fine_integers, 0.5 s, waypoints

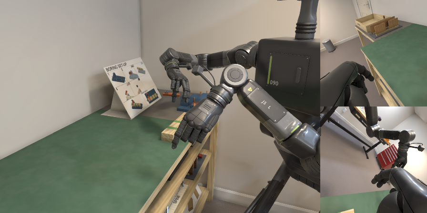R 331 -306 173, 27 25 -93, 5 96 27, 79, tips 15 0 125, 24 94 126, 6 94 125, -10 40 66, -22 39 60. L 545 25 174, 23 -33 -91, -90 -43 -7, 44, tips 14 -6 125, 15 -87 125, 6 -44 74, -10 -40 66, -21 -39 59. Base. Camera 929 560 498, -48 -82 -32, -86 50 0
33112,-30597,17279,1286,28511,3878,7927,1511,-17,12477,2374,9388,12551,582,9433,12532,-1044,3982,6632,-2151,3907,6008,54535,2548,17424,24675,-15730,5736,4450,1450,-607,12451,1534,-8748,12518,624,-4366,7397,-979,-4007,6609,-2099,-3911,5938,0,0,0

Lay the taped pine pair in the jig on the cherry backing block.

28495,-37192,8573,-7644,26995,4409,7923,1528,-15,12481,2381,9415,12549,584,9452,12533,-1053,3985,6627,-2153,3882,5971,54549,2534,17435,24673,-15727,5727,4435,1457,-616,12453,1529,-8802,12498,626,-4378,7380,-985,-3972,6609,-2148,-3924,5894,-2,-1,1
